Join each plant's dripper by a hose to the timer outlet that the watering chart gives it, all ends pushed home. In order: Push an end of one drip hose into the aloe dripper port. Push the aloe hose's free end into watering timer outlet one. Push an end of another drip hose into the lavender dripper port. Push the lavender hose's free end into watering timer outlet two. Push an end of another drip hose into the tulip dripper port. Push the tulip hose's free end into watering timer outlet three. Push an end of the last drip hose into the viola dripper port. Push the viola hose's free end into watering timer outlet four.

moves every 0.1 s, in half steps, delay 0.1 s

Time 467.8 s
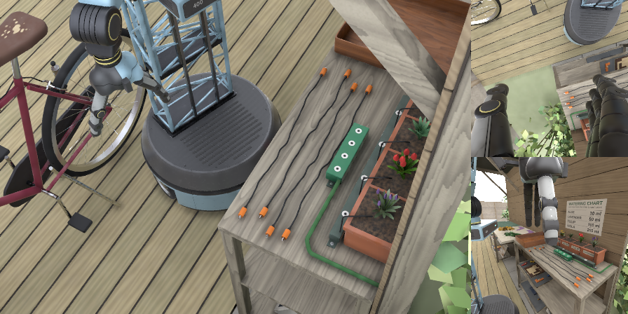C556 R414779475500600500578500562152t500408676i530590678m500590678r470590678e440652572

hold
Ri500503499r500503499
Ri500513494r500513494
Ri500520490r500520490
Ri500528483r500528483
Ri500522485r500522485
Ri500512491r500512491
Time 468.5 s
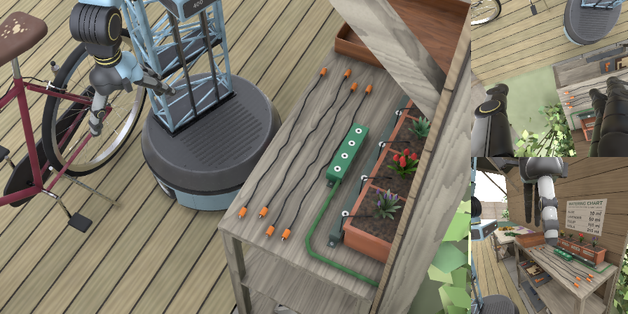C556 R414779475500600500578500562152t500407676i530619662m500590678r470619662e440652572

Ri500506495r500506495
Ri500503497r500503497
hold
R510500502t500504500i500502498m500497500r500502498
R524502505t500507500m500493500
R551508512498500504500t500510500m500490500
R581514518497498507500t500510500m500490500
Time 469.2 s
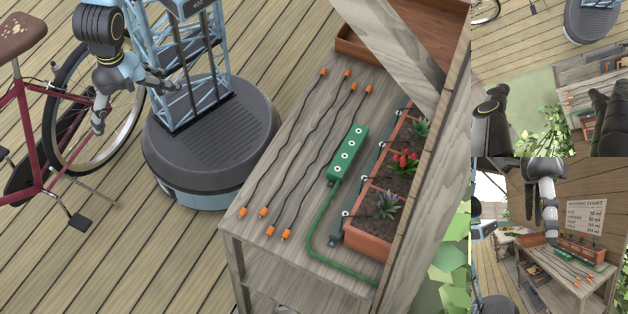C556 R417779475500600500578500562149t500413676i530622660m500585679r470622660e441651573

R607522525495496513500t500510499m500490499
R617528527493496517500t500508499m500490499
R612532527492494520500t500507500m500490500
R603534528491492522500t500506500m500490500
R599536528491492522500t500507500m500494500
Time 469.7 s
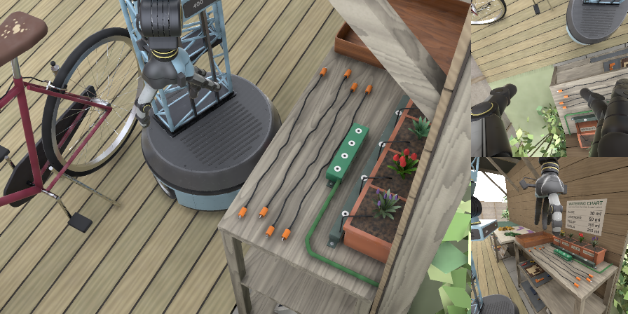C556 R444786482486599494575515565120t500425676i530622660m500569678r470622660e453649580

R595540526492492520500t500508500m500495500
R594544524490490520500t500508500m500496500
R597548527491486518500t500499500m500495500
R604552530489484515500m500499500
R606560531490482509500t500500499m500499500
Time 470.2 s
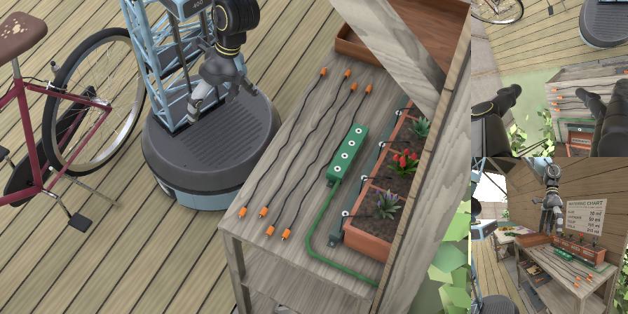C556 R468797488469594483564533569105t500432676i530622660m500560678r470622660e468652579

R606564531490480502500t500505499
R602568531490480492500t500506500m500493500
R600570530492480482500t500516501i500499500m500476499r500499500
R594570528493478471500t500502500i500503497m500501500r500503497
R587568525492478462500i500505496m500508500r500505496
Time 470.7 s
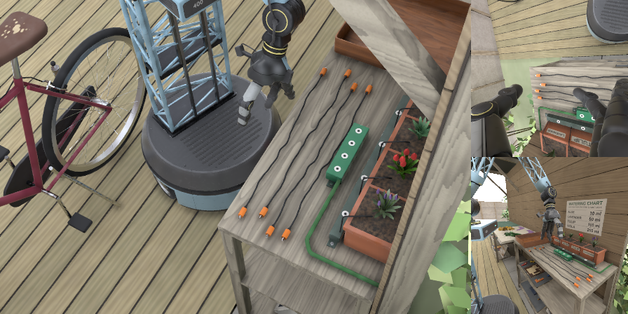C556 R496815496478593471553537576084t500440676i530620661m500547678r470620661e482657577

R577564523492480456500i500505496r500505496
R568560519494482452500i500504496r500504496
R560558516495484450500
R555556514495486448500i500502498r500502498e500532433
R552554511495488448500i500503497r500503497e490542409
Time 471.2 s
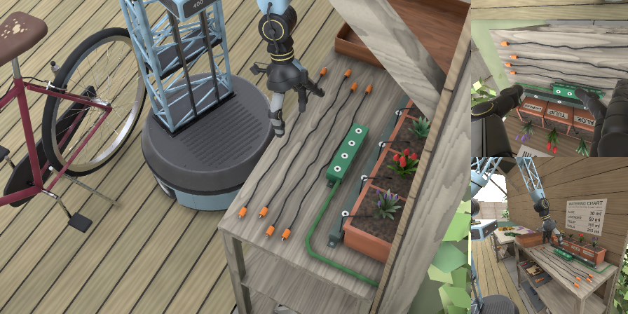C556 R516832502519592465552521583100t500437676i530621660m500560678r470621660e489663569

R549552503495490450500
R550554504495490450500i500504496r500504496
R557556504495492455500
R559560498496494464500
R561558493495496474500
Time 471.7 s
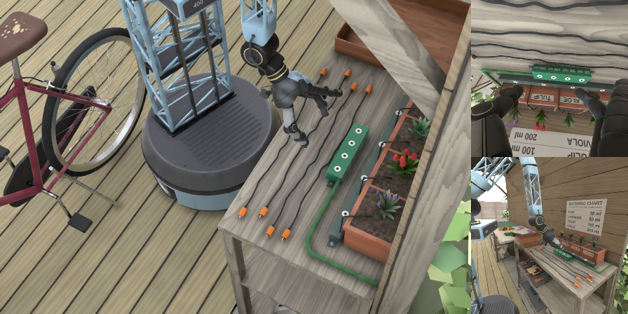C556 R532846504556575465551503586100t500437676i530621660m500560678r470621660e494682545

R548544488
R529524488
hold
R500500496
R499500497
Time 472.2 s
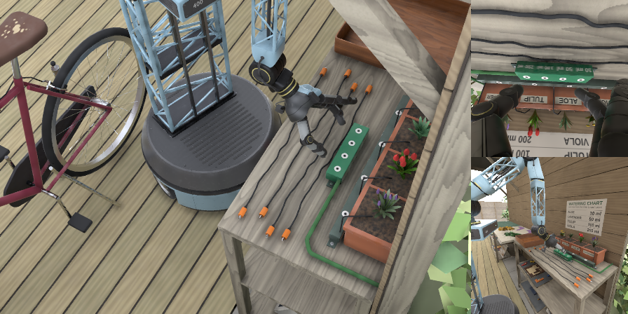C556 R541854502562570464550500587100t500437676i530621660m500560678r470622660e499690540

hold
hold
R504496512t500501500i500503497m500499500r500503497
R511494531502496501500t500505500m500495500
R524490557507486503500t500508500m500492500
R533486578513476505500t500511500m500489500
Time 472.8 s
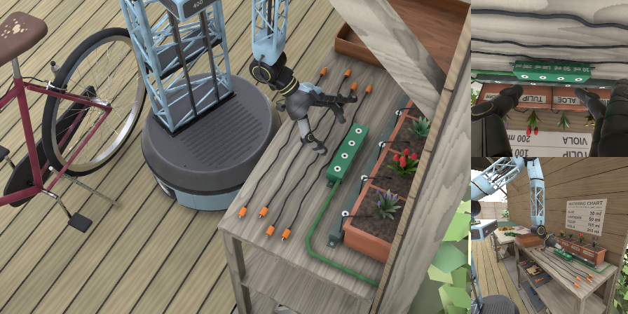C556 R543853506562570466548499588095t500439676i530621661m500558678r470621661e500688543

R534488581517466507500t500509500m500489498
R530492573518460508500t500507500m500488492
R527494561518458508500t500506499m500489488
R522496552517458507500t500508493m500490485e441494469
R518496544513458505500t500510488m500490489e440502462
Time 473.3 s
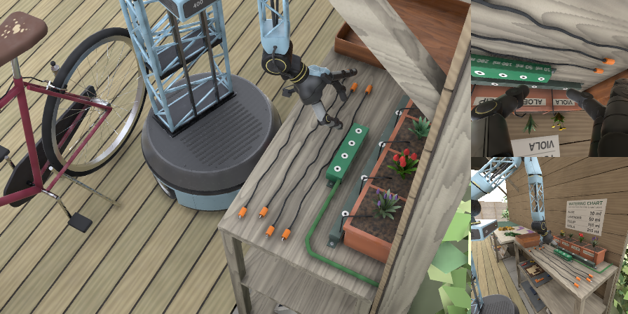C556 R551851526564577496519489598065t500451675i530620661m500539668r470620661e491683542

R516498539511458505500t500511484m500490494e469506476
R519500538507458505500t500511487m500490498e516506502
R522502541507456505500t500508493m500490500e546506519
R522504546504448506500t500506497m500495500e555510525
R522506550499440508500t500504500m500495500
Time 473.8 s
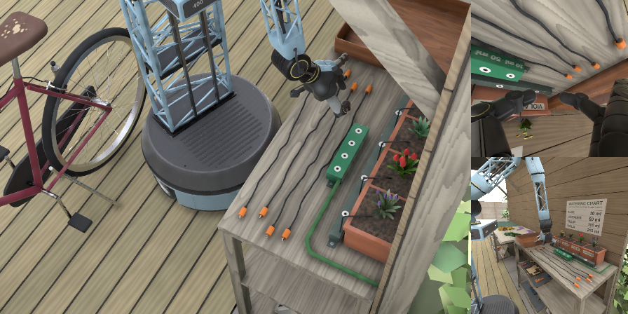C556 R556850538556579525482482597034t500467658i530620661m500524660r470620661e495685543

R526510556494434510500t500504501
R530512558486432512500t500504501
R529516555482434512500t500505501
R525516549479440513500t500506500
R522520546478446517500
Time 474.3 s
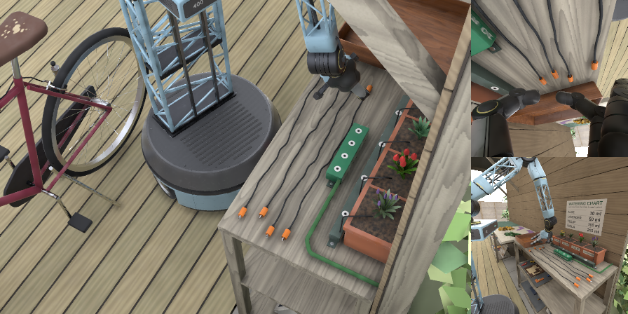C556 R562854552528586542432487573024t500473658i530620661m500521660r470620661e513687557

R522530546478454517500t500502499i500503497m500494498r500503497
R521540543479462515500t500501500i500504496m500499500r500504496
R514544529485478509500t500500499m500498499
R507536514494492504500t500501500m500503501
R500522504
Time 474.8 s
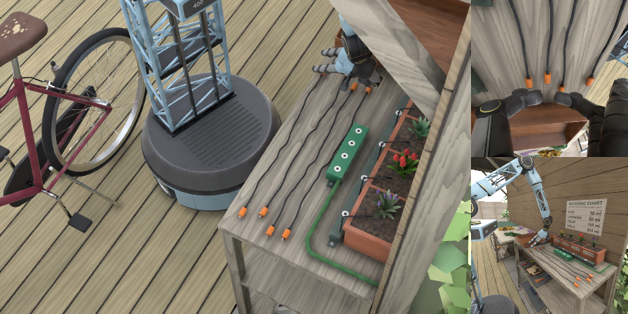C556 R566863561506594533414488549019t500476657i530620661m500518659r470620661e528692570

hold
hold
hold
R495506491
R492516484
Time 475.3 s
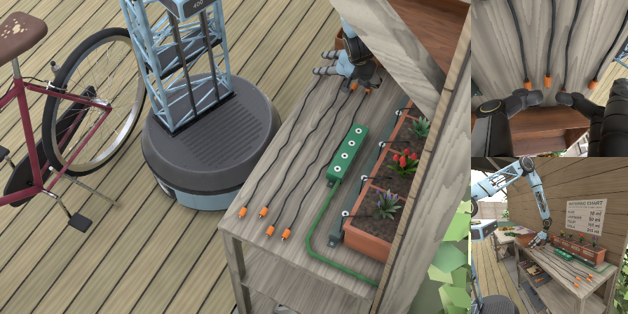C556 R566865562505594533414488549020t500477658i530620661m500520660r470620661e529693570

R488536478500502500500
R485552479
R486548486499502502500
R492532494t500502500m500498500
R498516499t500505500m500495500
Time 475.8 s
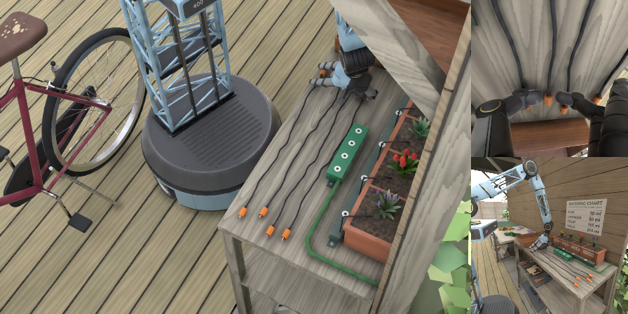C556 R563875557505594533415487550020t500477657i530620661m500520660r470620661e531701564

hold
Rt500504501m500495500
Rt500499501m500495500
Rt500498501m500495500
Rm500495500
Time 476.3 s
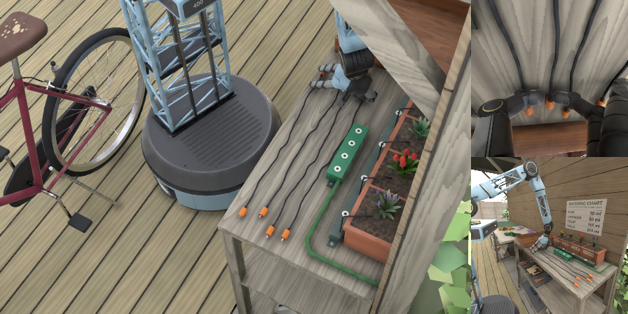C556 R563875557506595532414488550010t500480657i530620661m500513660r470620661e531701563

Rm500495500
Rm500495500
Rm500495500
Rm500495500
Rt500502501m500498499
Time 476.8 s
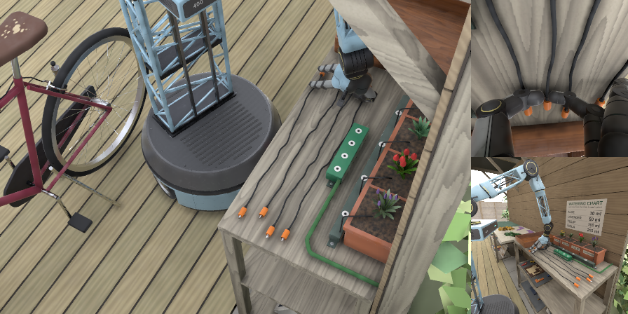C556 R563875557506595532414488550004t500479656i530620661m500506660r470620661e531701563

Rt500508498i500502498m500490493r500502498
Rt500515494i500499501m500481486r500499501
Rt500519490i500496503m500475480r500496503
Ri500494505m500475481r500494504
Rt500517491i500493505m500476482r500493505
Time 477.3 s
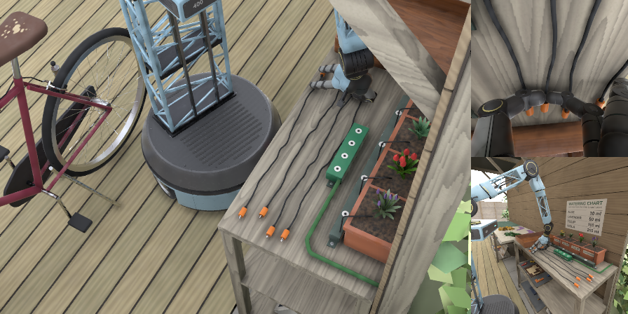C556 R563875557506594532415488550000t500482656i530617664m500503658r470616664e531701563

R497506503t500515493i500492506m500478485r500492505
Rt500514494i500494504m500481487r500492505
Rt500512495i500496503m500484490r500495503
Rt500509496i500498501m500487492r500497502
Rt500507497m500490494r500499500
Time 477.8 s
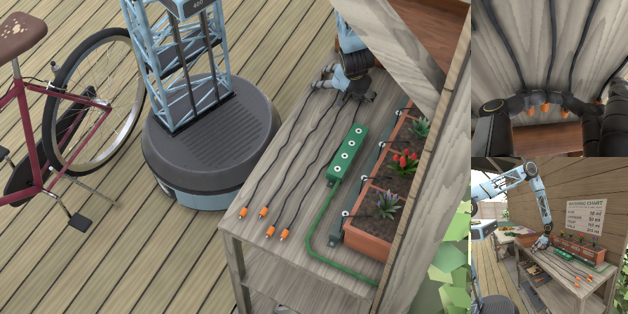C556 R563875557505594532415487551000t500482657i530614666m500503660r470607670e531701564

Rt500506498i500500499m500492495r500502498
R497504503t500507498i500498501m500491495r500504497
R497488501i500497502m500490494r500505497
R499466497t500508497m500489493
R502432486496496498500t500508496m500488492r500501500e476448527
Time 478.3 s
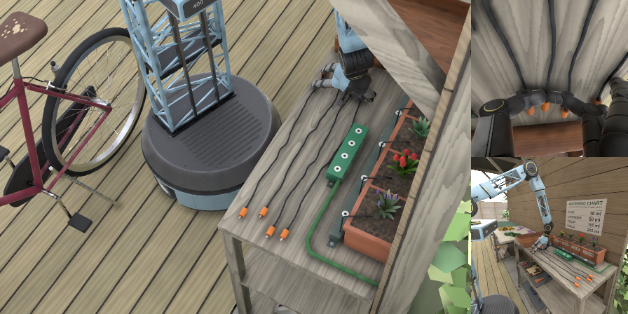C556 R562873557505594533415487551000t500483658i530612667m500504661r470610668e530699565

R506410470486490497500t500509496i500496502m500487492r500497502e469428548
R509410458467476495500i500495503m500486491r500495503e476422579
R510426454450464495500t500509495i500495503m500485490e488428603
R512442455438458494500t500510495m500484490r500497502e497442611
R510456454434456492500i500499501m500484489e505458613
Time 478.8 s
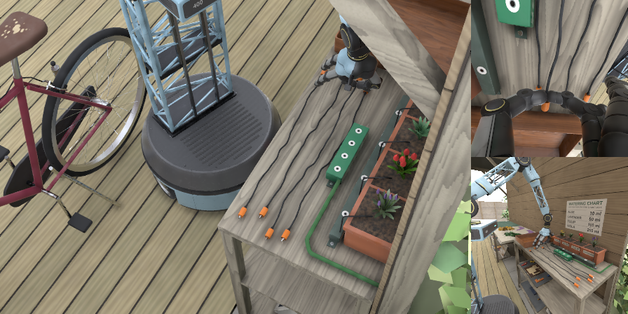C556 R564854547506600508406503534000t500484658i530606670m500504661r470607670e525681584

R511466453432454491500t500511494m500483488
R512474455432454491500m500482487
R511480457434458492500t500512493
R509486456437460491500e542528567
R509492456438462492500m500481487e548542546
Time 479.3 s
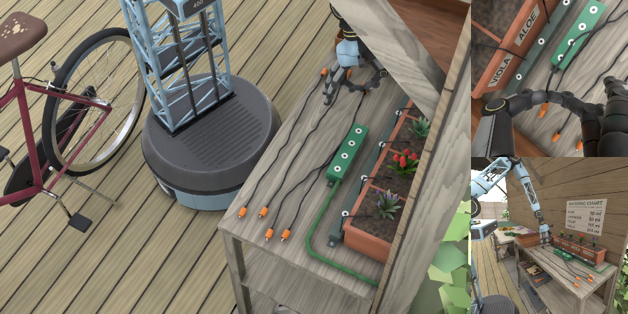C556 R567846534521588458402518488000t500484658i530606671m500504661r470606671e530680604

R508496456440462493500i500499500m500481486e562562543
R509500456443462492500t500513492m500480485r500499500e574582541
R511502457446464490500t500514492m500479485e579598528
R512506455447466491500i500499501r500499501e578612515
R513510453449468492500t500514491m500478484r500499501
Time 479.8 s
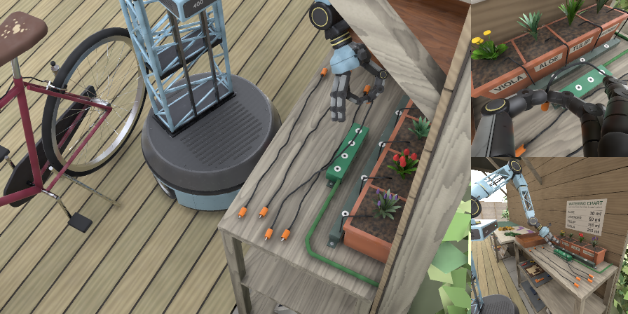C556 R571844522545559433414508449000t500484659i530605671m500504661r470605671e546699611

R515514454454470492500t500515490i500498501r500498501
R515516452458472491500i500497501m500477483
R517524453468480493500t500516490m500476482r500498501e551622493
R521528455478486495500i500498501r500498501e542616509
R524530458484488496500t500517489m500475481e533602505
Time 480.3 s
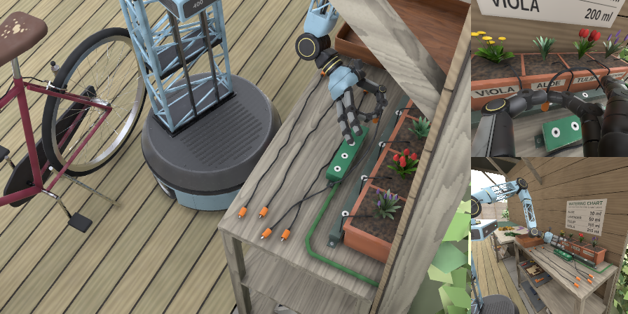C556 R576848509564532430428492431000t500484659i530602673m500504661r470602673e560728610

R522530463488492497500i500498501m500475480r500497501
R517530470i500497502m500474480r500497502
R511520483t500518488i500496502m500473479r500497502
Rr500497501
Ri500497501m500474480r500497501
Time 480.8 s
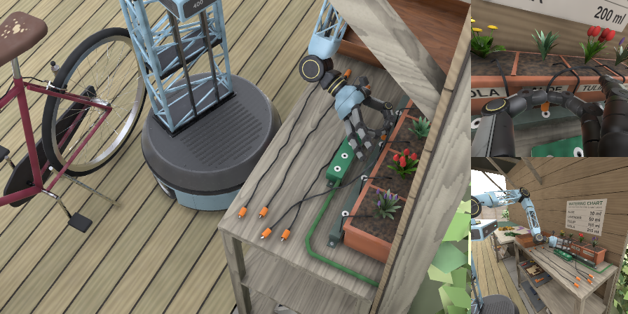C556 R580854502567527431431488428000t500484659i530598675m500504661r470599675e563740608

Rt500514491i500495502m500479484r500496502
Rt500511494i500493503m500483489r500494503
R498504499t500510494i500496502m500485490r500496502
R494512498498500499500i500499501r500499500
R495516496i500502499
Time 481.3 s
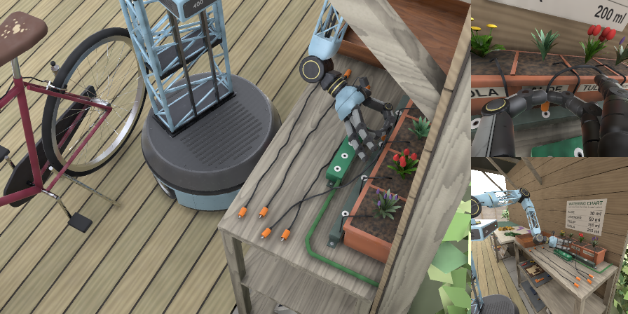C556 R580855502567527431431488428000t500484659i530592677m500504661r470592678e564741607

R498516495r500502499
R500512494
R502510496i500501500
R501506498i500501500
Rt500511493m500483488
